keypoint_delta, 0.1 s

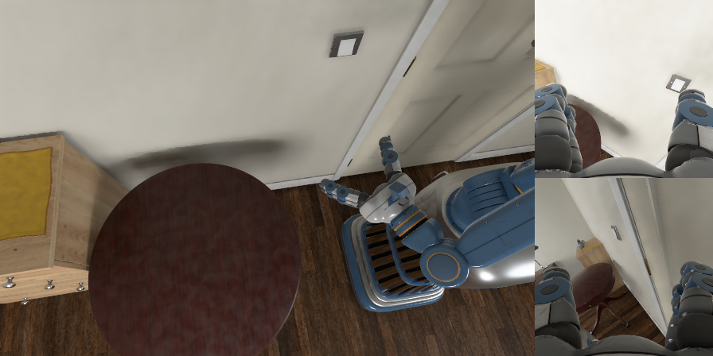R 761 633 618, -97 7 24, 25 43 87, 115, tips 0 -72 116, 15 70 117, -15 70 117. L 180 552 235, -55 11 83, 79 -23 56, 115, tips 0 72 116, 15 -71 117, -15 -71 117. Camera 1890, 0 93 36, 100 0 0

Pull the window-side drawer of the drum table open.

R500519499 L500519500
